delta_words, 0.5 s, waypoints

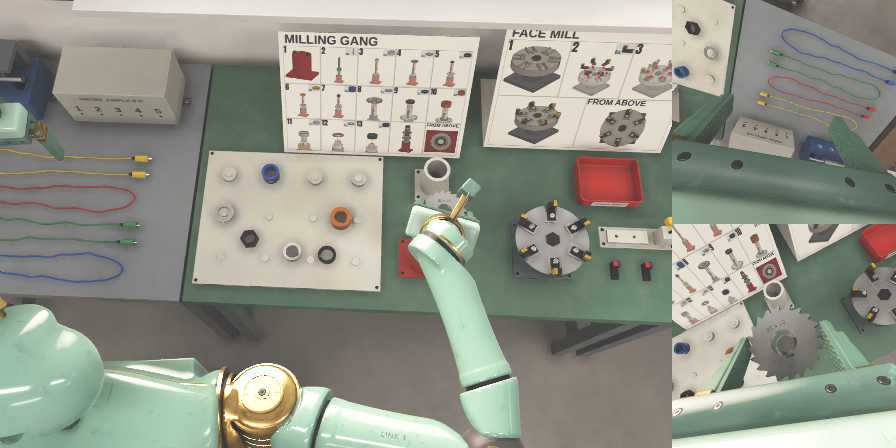R 180 1003 385, 19 78 59, 95 0 -31, 78. L -530 886 444, 0 100 0, -100 0 -5, 110. Base. Camera 1301, -1 94 34, 100 1 0

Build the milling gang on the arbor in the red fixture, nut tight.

R down 44 away 1 tipaway 0 close 10 L right 0 B500500500
